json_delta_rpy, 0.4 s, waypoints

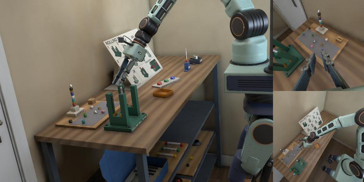R 569 128 124, 39 53 -75, 81 -59 1, 22. Base. Camera -129 1299 516, 44 -84 -31, -90 -43 -12

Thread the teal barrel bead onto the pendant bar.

{"arm": {"position": {"x": 41.6, "y": 142.4, "z": -26.8}, "rotation": {"roll": -0.4, "pitch": 0.5, "yaw": 10.6}}}
